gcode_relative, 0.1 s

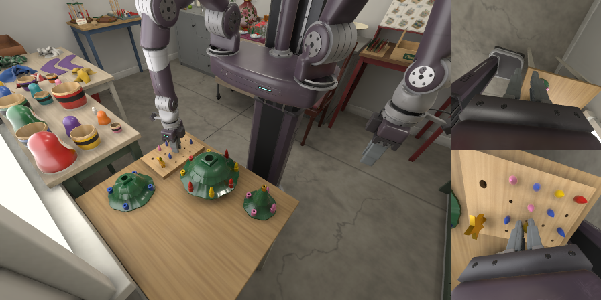R 358 -190 829, 1 0 -100, -90 -43 -1, 12. L 172 416 1051, 0 -1 -100, 99 11 -1, 22. Base. Camera 695 363 1429, -55 -46 -70, -65 76 1

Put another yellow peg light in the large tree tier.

T1 G91 G1 X-5.1 Y9.6 Z16.6 A0.0 B-0.1 C-2.7 S8.8
